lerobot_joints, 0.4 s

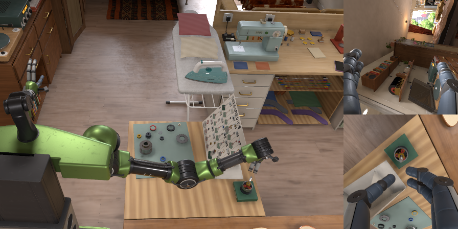R joints 80 59 63 32 -95 135, 255 -901 988, 0 -3 -100, -91 42 -2, 18, tips 0 -18 145, 12 17 147, -12 18 147. L joints 0 18 138 0 -87 0, 643 220 1176, 95 0 32, 32 0 -95, 126, tips 0 75 145, 12 -74 147, -12 -74 147. Torso joints 476. Base. Camera -622 -440 2203, 70 -3 -71, 3 -100 7
{"right_j1.pos": 80.5, "right_j2.pos": 59.5, "right_j3.pos": 63.0, "right_j4.pos": 32.2, "right_j5.pos": -94.5, "right_j6.pos": 134.8, "right_grip.pos": 15, "right_thumb_x.pos": 0.0, "right_thumb_y.pos": -18.1, "right_thumb_z.pos": 145.1, "right_index_x.pos": 11.5, "right_index_y.pos": 17.0, "right_index_z.pos": 146.6, "right_middle_x.pos": -11.5, "right_middle_y.pos": 17.6, "right_middle_z.pos": 146.6, "left_j1.pos": 0.3, "left_j2.pos": 18.2, "left_j3.pos": 137.9, "left_j4.pos": 0.3, "left_j5.pos": -87.3, "left_j6.pos": 0.0, "left_grip.pos": 100, "left_thumb_x.pos": 0.0, "left_thumb_y.pos": 75.2, "left_thumb_z.pos": 145.4, "left_index_x.pos": 11.5, "left_index_y.pos": -74.1, "left_index_z.pos": 146.5, "left_middle_x.pos": -11.5, "left_middle_y.pos": -74.1, "left_middle_z.pos": 146.5, "t1.pos": 476.3, "forward.pos": 0.0, "left.pos": 0.0, "turn_left.pos": 0.0}

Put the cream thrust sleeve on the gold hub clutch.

{"right_j1.pos": 75.8, "right_j2.pos": 55.1, "right_j3.pos": 83.8, "right_j4.pos": 33.2, "right_j5.pos": -108.3, "right_j6.pos": 145.3, "right_grip.pos": 15, "right_thumb_x.pos": 0.0, "right_thumb_y.pos": -18.5, "right_thumb_z.pos": 145.7, "right_index_x.pos": 11.5, "right_index_y.pos": 18.2, "right_index_z.pos": 147.1, "right_middle_x.pos": -11.5, "right_middle_y.pos": 17.3, "right_middle_z.pos": 147.0, "left_j1.pos": 0.3, "left_j2.pos": 18.2, "left_j3.pos": 137.9, "left_j4.pos": 0.3, "left_j5.pos": -87.4, "left_j6.pos": 0.0, "left_grip.pos": 100, "left_thumb_x.pos": 0.0, "left_thumb_y.pos": 75.2, "left_thumb_z.pos": 145.4, "left_index_x.pos": 11.5, "left_index_y.pos": -74.1, "left_index_z.pos": 146.5, "left_middle_x.pos": -11.5, "left_middle_y.pos": -74.1, "left_middle_z.pos": 146.5, "t1.pos": 476.2, "forward.pos": -0.1, "left.pos": -0.2, "turn_left.pos": 0.0}
